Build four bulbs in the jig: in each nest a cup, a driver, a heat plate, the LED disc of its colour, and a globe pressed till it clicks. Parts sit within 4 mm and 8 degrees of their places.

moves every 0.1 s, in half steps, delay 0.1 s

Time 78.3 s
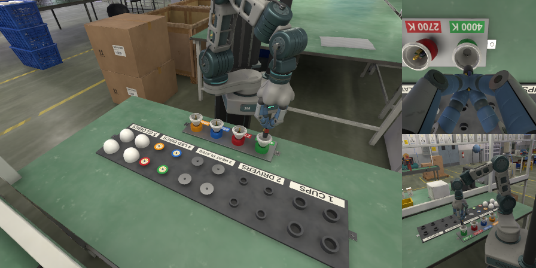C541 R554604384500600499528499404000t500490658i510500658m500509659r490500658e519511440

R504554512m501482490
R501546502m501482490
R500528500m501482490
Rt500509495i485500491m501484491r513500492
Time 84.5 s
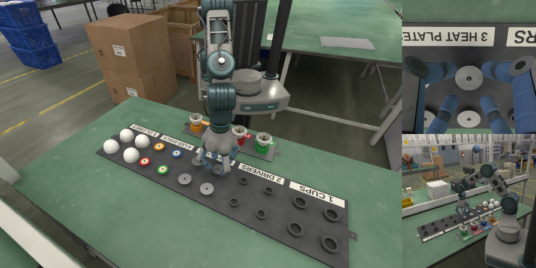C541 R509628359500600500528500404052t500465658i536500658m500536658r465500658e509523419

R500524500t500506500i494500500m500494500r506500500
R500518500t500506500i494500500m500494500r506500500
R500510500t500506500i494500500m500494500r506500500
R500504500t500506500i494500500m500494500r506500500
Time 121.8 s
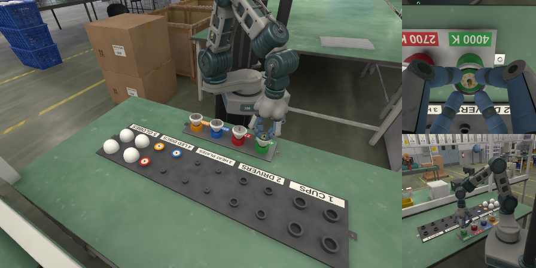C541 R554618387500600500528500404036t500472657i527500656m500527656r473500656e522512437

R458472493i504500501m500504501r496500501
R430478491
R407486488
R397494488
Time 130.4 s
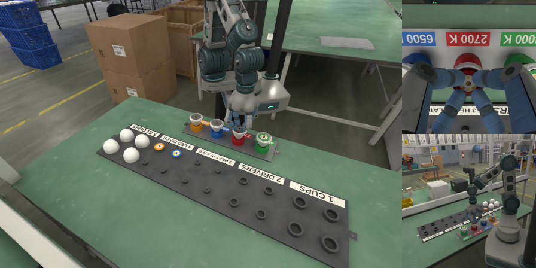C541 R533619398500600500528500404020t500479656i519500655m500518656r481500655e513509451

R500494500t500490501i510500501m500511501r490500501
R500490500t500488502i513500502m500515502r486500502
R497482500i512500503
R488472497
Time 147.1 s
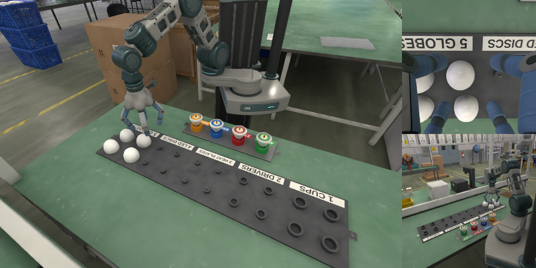C541 R436618402501600500528500404084t500449657i551500657m500551658r449500657e482522448

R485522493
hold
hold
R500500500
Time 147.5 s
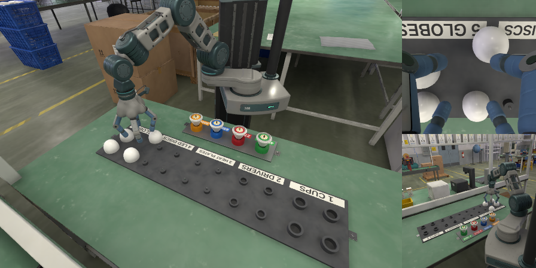C541 R431622400500600500528500404084t500449657i551500657m500551658r449500657e478526445

R500498500
R503482500500506500500
R511468505500512500500
R529466513500518500500
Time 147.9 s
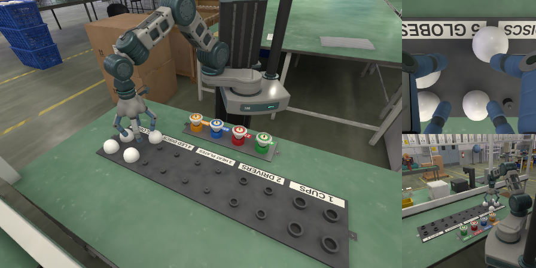C541 R431620400500600500525500403084t500449657i551500657m500551658r449500657e479524446

R547474520500522500500
R555496525500524500500
R551518523500524500500
R532532514502520499500
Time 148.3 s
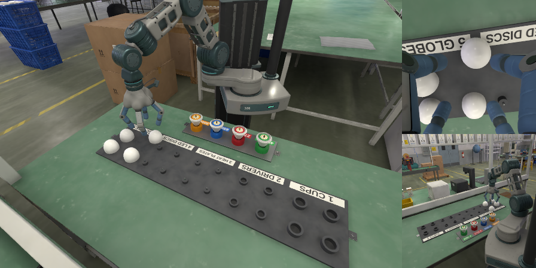C541 R440616404499600500512500401084t500449657i551500657m500551658r449500657e485520451

R515532507502514499500
R504522502
R501508502499502498500
hold
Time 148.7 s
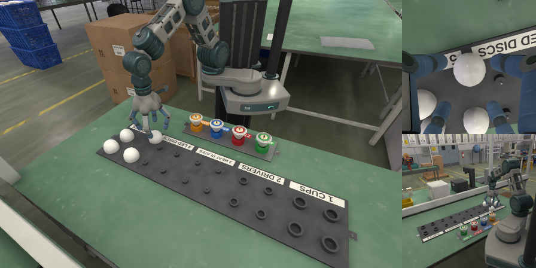C541 R444622406500600500501500400084t500449657i551500657m500551658r449500657e486519451

hold
R502520499t500505500i495500500m500495500r505500500
R503538500
R503546500t500505500i495500500m500495500r505500500
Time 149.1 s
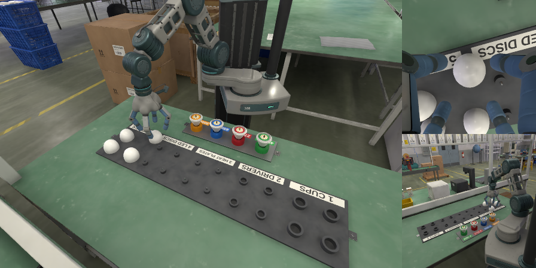C541 R444624406500600500500500400082t500450657i550500657m500550658r449500657e485520451

R501544502t500505500i495500500m500494500r505500500
R501538502t500505500i495500500m500494500r505500500
R500526500t500505500i495500500m500494500r505500500
R500512500t500505500i495500500m500494500r505500500
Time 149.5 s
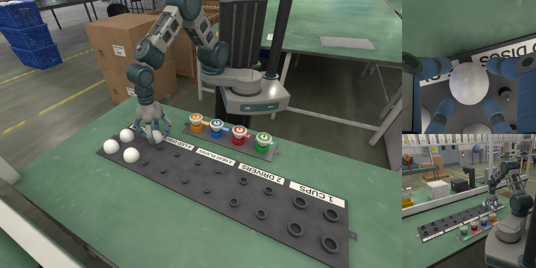C541 R445633406500600500501500400068t500457657i544500657m500543658r456500657e483523448

Rt500504500i495500500m500494500r505500500
R500500500t500504500i495500500m500494500r505500500
Rt500504500i495500500m500494500r505500500
Rt500499500i495500500m500499499r505500500
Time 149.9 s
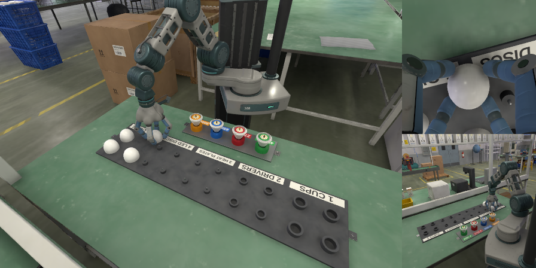C541 R445635406500600500501500400057t500462657i538500657m500537658r461500657e482523447

Rt500503499i496500499m500494498r505500499
Rt500509497i487500495m500485494r513500495
Rt500515495i479500492m500477491r521500492
Rt500515495i477500491m500475490r523500491
hold
R500498500
R500484500
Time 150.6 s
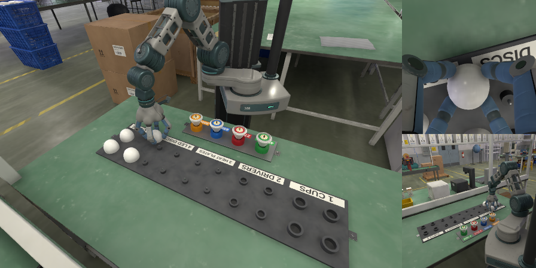C541 R445635406500600500501500400053t500463657i535500657m500535657r464500657e482523447

R504468499
R524452495500498500500e528482522
R546446492500496500500
R572452487500494500500
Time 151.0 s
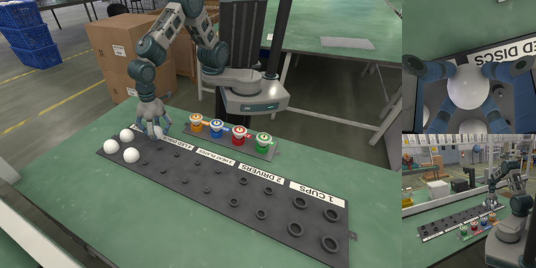C541 R448627406500600500502500400053t500463657i535500657m500535657r464500657e485521450

R593462482500494500500
R604470480502494499500
R606474480502492499500
R606478480502492499500
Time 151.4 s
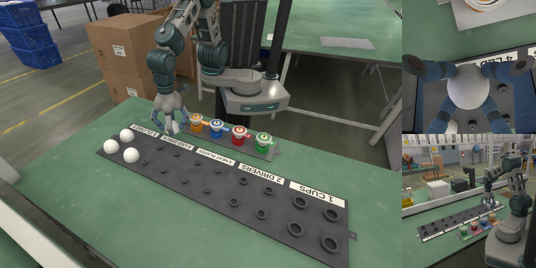C541 R470619402500600500507500400053t500463657i535500657m500535657r464500657e499514455

R606480480500492500500
R608482482499490498500
R608484482500490497500
R606484480502490499500
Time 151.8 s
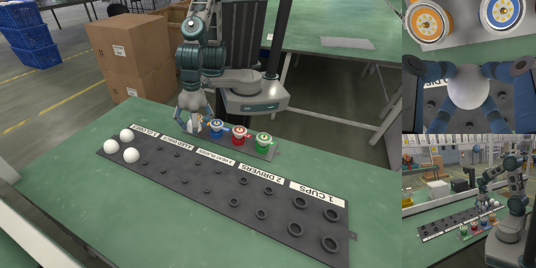C541 R490615398499600499513499401053t500463657i535500657m500535657r464500657e505511457

R606486480502490499500
R608486479500490497500
R606488480500492497500
R606488480500492500500
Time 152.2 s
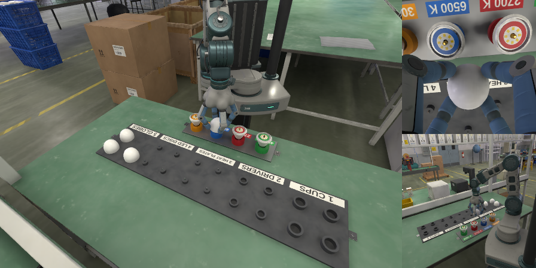C541 R513612394500600500519500402053t500463657i535500657m500535657r464500657e509510456

R609490480500492500500
R609494480499492498500e525506467
R606498480500492497500e531510461
R603504482
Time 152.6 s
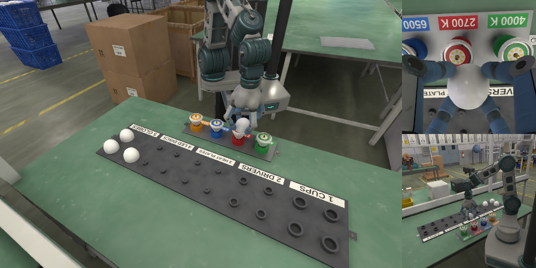C541 R539610389499600500525500403053t500463657i535500657m500535657r464500657e515511448

R595512481499496498500
R567522486499496498500
R535528494
R513520498
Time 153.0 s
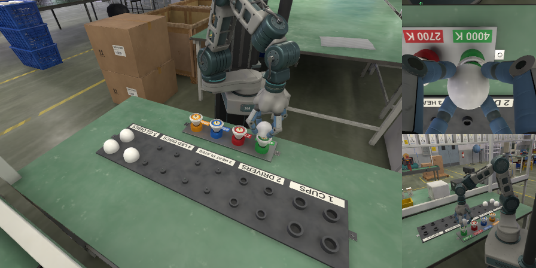C541 R554614387500600500528500404053t500463657i535500657m500535657r464500657e521512441

hold
R498500501m500477491
hold
hold
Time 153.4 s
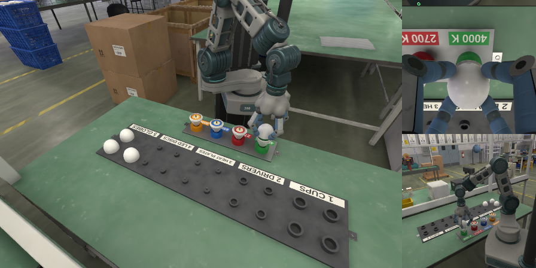C541 R554615387500600500528500404053t500463657i535500657m500535657r464500657e522513439

hold
R500510500
R500520500
R500520500
R500514500
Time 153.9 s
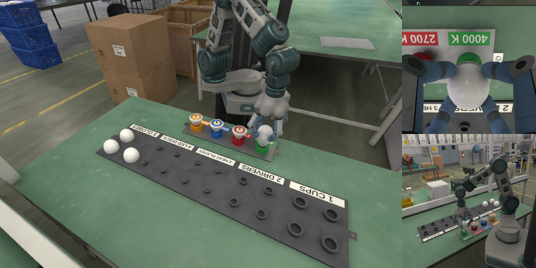C541 R554618387500600500528500404053t500464657i535500657m500535657r464500657e523513438

R500508500
hold
hold
R500508500
R500514500
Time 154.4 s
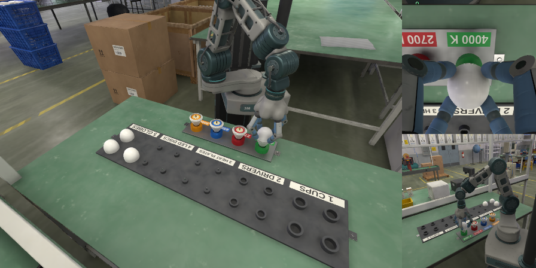C541 R554619386500600500528499404053t500464657i535500657m500535657r464500657e523513437

R500520500
R498526501
R498530501
R498532501
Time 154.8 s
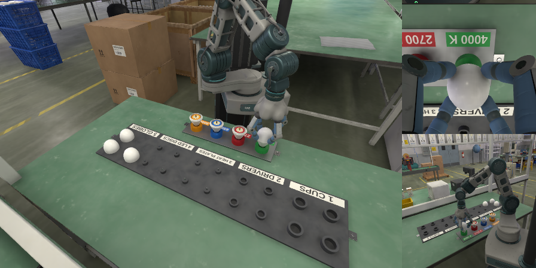C541 R555620386500600499528499404052t500464656i535500657m500535657r464500657e523513437

R498532501
hold
R497522502
R497510502
R497504502
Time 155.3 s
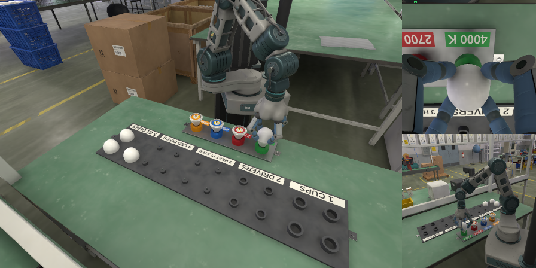C541 R555620386501600499528499404052t500464656i535500657m500535657r464500657e523514437

R497498502
hold
hold
R498498501t500511497i483500494m500482494r517500494
R500496500t500504499i494500498m500494498r506500498
